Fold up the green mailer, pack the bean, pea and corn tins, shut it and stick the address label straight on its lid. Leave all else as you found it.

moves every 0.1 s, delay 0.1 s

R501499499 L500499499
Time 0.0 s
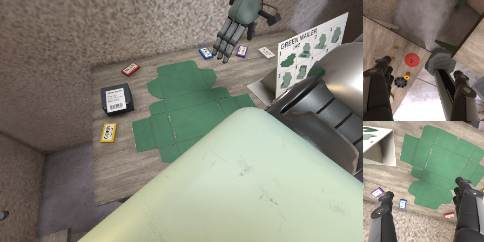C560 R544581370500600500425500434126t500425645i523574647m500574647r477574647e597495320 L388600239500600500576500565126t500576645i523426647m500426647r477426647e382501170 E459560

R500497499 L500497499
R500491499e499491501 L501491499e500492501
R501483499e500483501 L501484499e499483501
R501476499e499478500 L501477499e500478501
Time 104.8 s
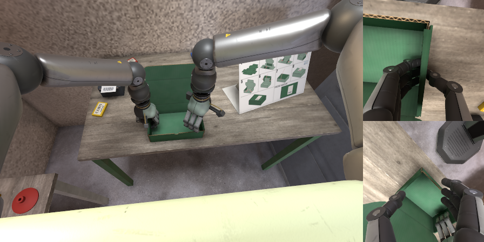C559 R517642342501600500445501417076t500452645i523546646m500546646r477546646e580538326 L463669352500600500401500490003t500509642i523488645m500487645r477487645e416553313 E494558

L501507499499501510500
L502509498498501512500
L501511498499500508500
L500514498
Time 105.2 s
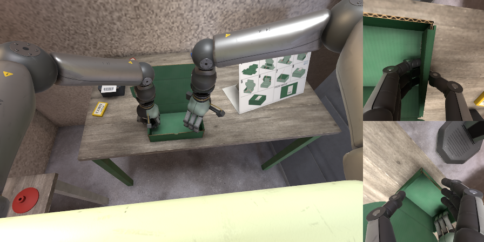C558 R517642342501600500445501417076t500452645i523546646m500546646r477546646e580538326 L463670353489599499401489491003t500509642i523488645m500488645r477488645e424554316 E494558

L499516498
L499516497499500501500
hold
hold
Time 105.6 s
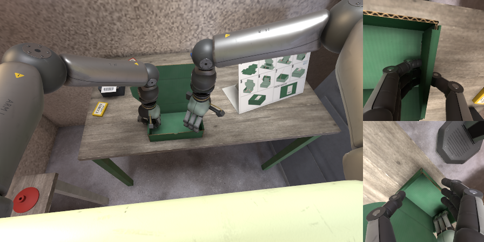C558 R517642343501600500445501417076t500452645i523546646m500546646r477546646e579538327 L464671354486599499401486490003t500511642i523490643m500489644r477489644e427555317 E494558

L498514497
hold
hold
L499506498
L500501499500500500500t500482490i500508498m500509497r500509497
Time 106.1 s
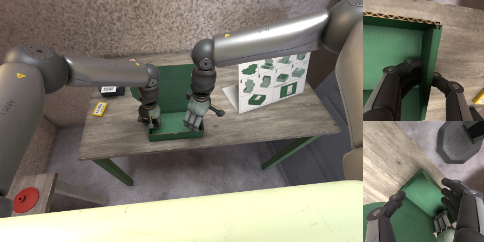C558 R517642343501600500445501417076t500452645i523546646m500546646r477546646e579538327 L463671354486599499401486490003t500511642i523490643m500490644r477489644e427555317 E494558

L500500499t500493497i500503499m500503499r500503499
Lt500500499i500500499m500500499r500500499
Lt500501500m500499500r500499500
Li500499500
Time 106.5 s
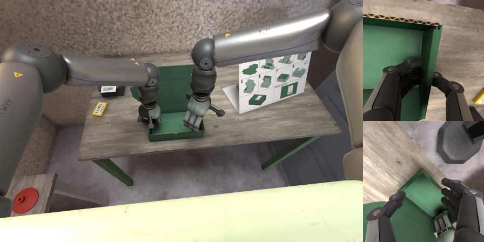C559 R517642342501600500445501417076t500452645i523546646m500546646r477546646e580538326 L464670353486599499401486490006t500513643i523489643m500489644r477488644e426555316 E494558

Lt500500499i500499500m500499500r500499500
Lt500502500i500497501m500497500r500497500
Lt500503499i500495500m500495500r500495500
Lt500503500i500496500m500496500r500496500
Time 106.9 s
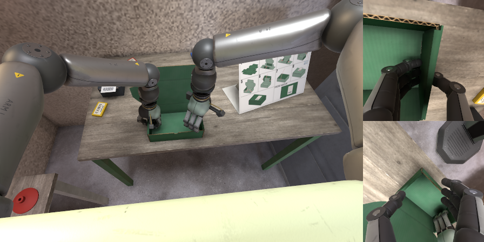C559 R517642342501600500445501417076t500452645i523546646m500546646r477546646e580538326 L464671352486599499401486490011t500515643i523487644m500486644r477486644e427555316 E494558

Lt500504500i500497500
Lt500505501i500497502m500497501r500497501
L500499499t500505502i500496503m500497502r500497502
L500497499500500499500t500505502i500495503m500495502r500496502
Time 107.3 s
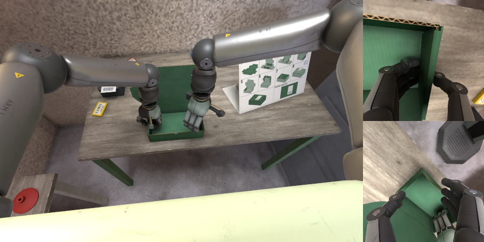C559 R517642342501600500445501417076t500452645i523546646m500546646r477546646e580538326 L464671352486599499401486490018t500519643i523483644m500483645r477483645e427555316 E494558

L500486498500500495500r500496501
L499473497501500491500r500498501
L497467497501500491500e472478496
L496469498500500494500
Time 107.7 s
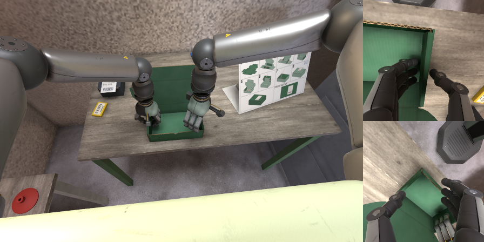C559 R517642342501600500445501417076t500452645i523546646m500546646r477546646e579538325 L464663352495600500401495490025t500522645i523479647m500479646r477479646e419551314 E494558

L494475498500500497500
L492481498500500498500
L492492498
L493502499500500499500
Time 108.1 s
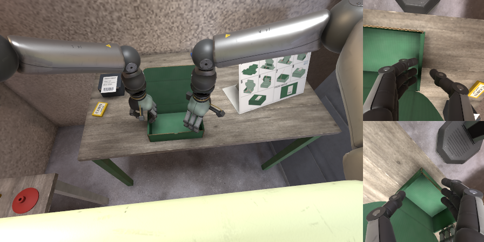C559 R517643342501600500445501417076t500452645i523546646m500546646r477546646e580538326 L460654352500600500400500490026t500522645i523479647m500479646r477479647e410543312 E494558

L496508499
L498509499
L500510498
L501510498
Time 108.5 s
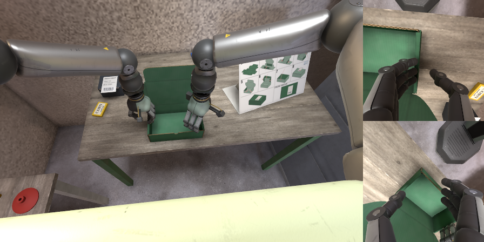C558 R517643342501600500445501417076t500452645i523546646m500546646r477546646e580538326 L460657352501600500400501491026t500522645i523480646m500479646r477480646e409545312 E494558

hold
L498508498
Li500496502
Lr500496502
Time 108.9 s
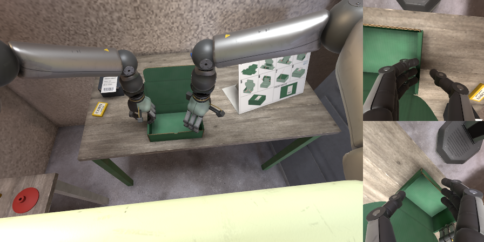C558 R517643342501600500445501417076t500452645i523546646m500546646r477546646e579538326 L460657352501600501400501491026t500522645i523482645m500479646r477481645e409546312 E494558

Li500495502
Li500495503r500495502
Li500494503
L499503499r500494503
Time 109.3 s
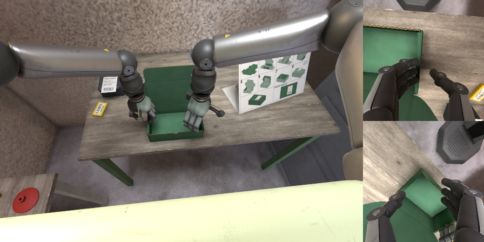C558 R517643342501600500445501417076t500452645i523546646m500546646r477546646e579538326 L460657352501600501400501491026t500522645i523481645m500479646r477481645e409546312 E494558

L500499499500500500500i500493503
L500494499500500500500i500494503
L499487498500500501500t500502500i500497500m500498500r500498500
L499482497t500506500i500497499m500495500r500497499
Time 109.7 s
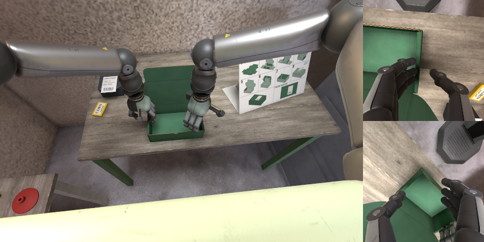C559 R517643342501600500445501417076t500452645i523546646m500546646r477546646e580538325 L460655352501600500400501491026t500523645i523475648m500478646r477476648e409544311 E494558

L500482497500500501500t500509500i500495498m500492500r500494498
L500489499t500511500i500492499m500489500r500491499
Lt500512500i500490499m500488500r500489499
Lt500513500i500488500m500488500r500488500
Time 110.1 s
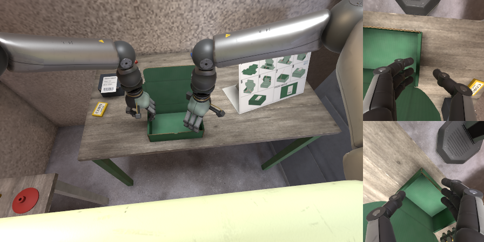C558 R517643342501600500445501417076t500452645i523546646m500546646r477546646e580538326 L459650352500600500400500491046t500532645i523468647m500468646r477468647e408542311 E494558

L500499499t500513500i500488500m500488500r500488500
Lt500512500i500489500m500489500r500489500
Lr500493500
hold
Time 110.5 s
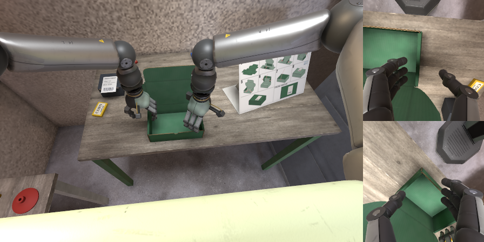C559 R517643342501600500445501417076t500452645i523546646m500546646r477546646e580538326 L460650352500600500400500491072t500545645i523456647m500456647r477455647e408542311 E494558

hold
R503487506502506502500 L486496500500503501500e496494498
R507469515506516506500 L463490501501508501500e480486490
R509457520509521508500 L449486502502510501500
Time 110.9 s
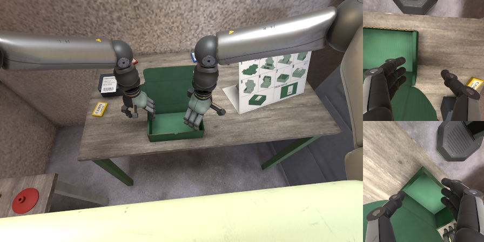C559 R518639344499600503439501421076t500452645i523546646m500546646r477546646e581537325 L455649352499600500400499494075t500547645i523454647m500454646r477454647e407540310 E494558

R510455520510522507500 L446486501502511502500
R510454522510523507500 L444485502502511502500
R510455522509523508500 L446486502502511502500
R509455523509522508500 L447486503502511502500
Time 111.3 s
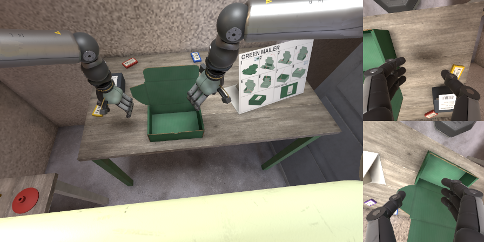C558 R523619354491598519415502447076t500452645i523546646m500546646r477546646e594529320 L430643354498600504401497511075t500547645i523454647m500454646r477454647e393534302 E494558

R509456522509522507500 L447487503502511502500
R510455523510523507500e507475489 L445486503502511503500e477498479
R510456521509522507500e504471488 L446486502502511503500e478503479
R507466515507516506500e502481492 L445486502502511502500e480503479
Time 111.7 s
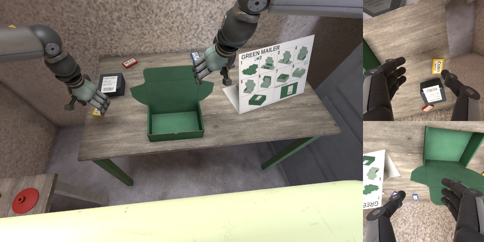C559 R527596366490592538402496483076t500452645i523546646m500546646r477546646e601518312 L403636356495600508405493530075t500547645i523454647m500454646r477454647e378532289 E494558

R503486506503507502500 L447486501502511502500
R501498501501502500500 L446485503502511503500e486502483
L447486503502511503500e488504485
R501500499 L462490501501508502500
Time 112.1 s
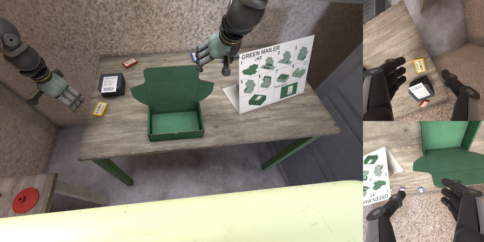C558 R528593368491591541401494490076t500452645i523546646m500546646r477546646e602516312 L382631358494599511410490543075t500547645i523454647m500454646r477454647e372532283 E494558

L484494500
L499498499
hold
L502499499
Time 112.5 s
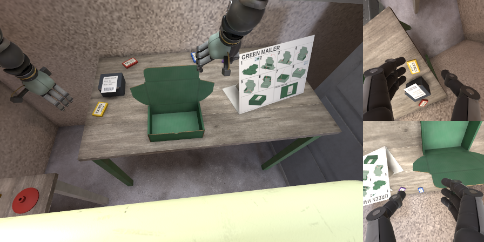C558 R528593368491591541401494489076t500452645i523546646m500546646r477546646e602516312 L375629359494599512413488547075t500547645i523454647m500454646r477454647e370532280 E494558

hold
hold
B504501497
B511502494
B519502489
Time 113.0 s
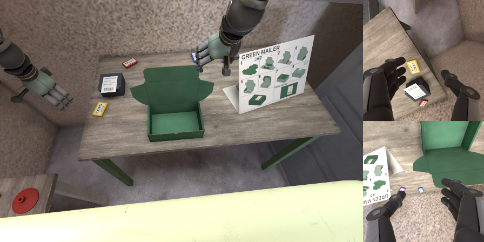C558 R528593368491591541401494489076t500452645i523546646m500546646r477546646e602516312 L375629359493599512413488547075t500547645i523454647m500454646r477454647e370532280 E494558

B526503486
B533505482
B538505479
B543505475
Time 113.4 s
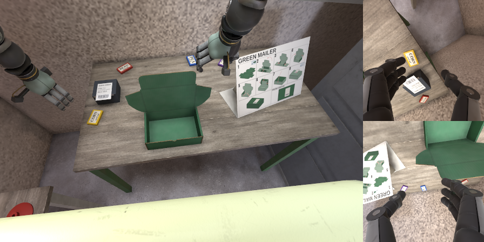C558 R528593369491591541401494489076t500452645i523546646m500546646r477546646e601516314 L375630359493599512413488547075t500547645i523454647m500454646r477454647e371532285 E494558

B545506474
B550507472
B551507471
B551506471
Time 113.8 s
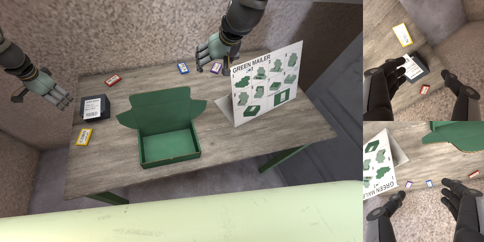C558 R528593369491591541401494489076t500452645i523546646m500546646r477546646e602516314 L375629359493599512413488547075t500547645i523454647m500454646r477454647e370532285 E494558

B551506471
B549506472
B547506473
L501497497501500500500 B545506474
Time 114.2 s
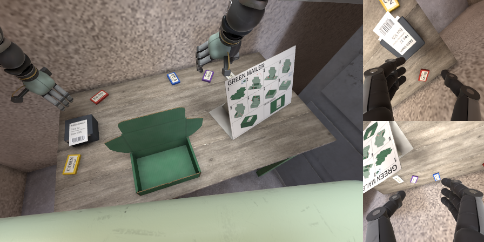C559 R528593368491591541401494489076t500452645i523546646m500546646r477546646e602516313 L375630358493599512413488547075t500547645i523454647m500454646r477454647e370532283 E494558

B540505478
B534505481
B528504484
B522503487
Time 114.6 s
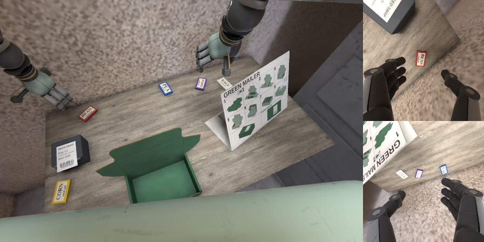C559 R528593368491591541401494489076t500452645i523546646m500546646r477546646e602516310 L375630358494599512413488547075t500547645i523454647m500454646r477454647e370532278 E494558

B515502491
B507501496
hold
hold
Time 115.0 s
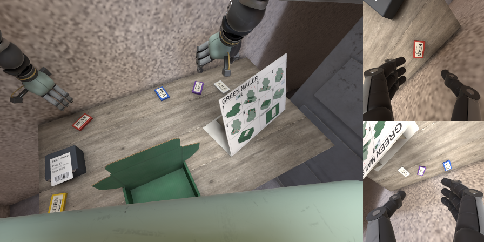C559 R528593368491591541401494489076t500452645i523546646m500546646r477546646e602516311 L375629358494599512413488547075t500547645i523454647m500454646r477454647e370532278 E494558

hold
hold
hold
L502521503496500498500
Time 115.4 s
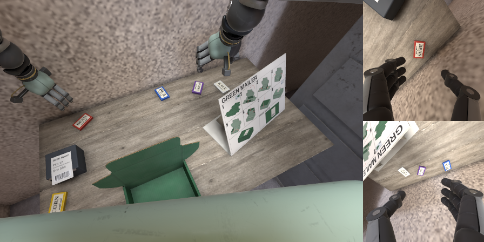C558 R528593368491591541401494489076t500452645i523546646m500546646r477546646e601516312 L375629359494599513413488547075t500547645i523454647m500454646r477454647e370532280 E494558

L504542505493501497500
L504551506492502497500
R501499499 L504545506493501496500
L503527503496500498500e519525520
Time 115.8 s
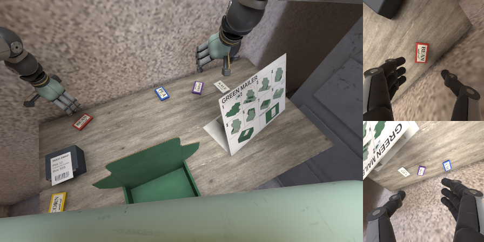C558 R528593368491591541401495489076t500452645i523546646m500546646r477546646e601516312 L376645361498600504413496549075t500547645i523454647m500454646r477454647e377540289 E494558

L502508500
hold
hold
hold
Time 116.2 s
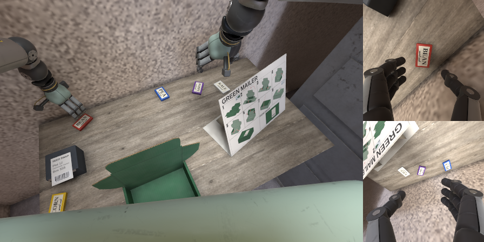C559 R528593368491591541401494489076t500452645i523546646m500546646r477546646e602516311 L377652361500600500413500549075t500547645i523454647m500454646r477454647e381546293 E494558

L501499499
L500508499500501500500t500499500i500501500m500501500r500501500
L498524498
L497534497500501500500
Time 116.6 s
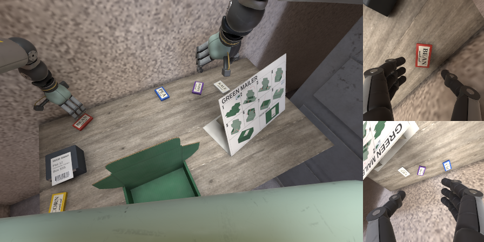C559 R528593368491591541401494489076t500452645i523546646m500546646r477546646e601516312 L377655362500600500413500550075t500547645i523454647m500454646r477455647e382550295 E494558

L498534498500501500500t500495500i500502500m500503500r500502500
L499528498t500499500m500502500
L500522498t500498500
L500516499t500494500i500504500m500504500r500504500
